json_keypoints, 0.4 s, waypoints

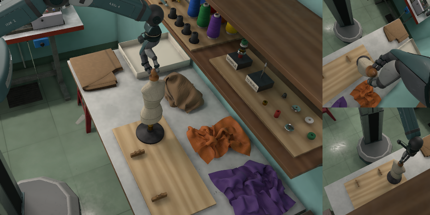R 698 4 426, 27 -54 -80, -35 72 -60, 36, tips 15 22 124, 23 72 125, 6 72 125. Camera 410 -994 1317, 22 65 -73, 97 -25 7
{"arm": {"points": [665.8, 68.7, 521.7, 707.4, -16.2, 442.7, 688.0, 23.7, 409.2], "thumb": [15.0, 21.6, 124.0], "index": [23.4, 72.1, 125.5], "middle": [5.9, 72.3, 125.1]}}

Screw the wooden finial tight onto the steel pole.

{"arm": {"points": [626.1, 19.8, 521.4, 717.4, -3.7, 442.1, 674.1, 7.3, 408.7], "thumb": [15.1, 21.4, 124.0], "index": [23.2, 71.9, 125.5], "middle": [5.8, 72.4, 125.0]}}
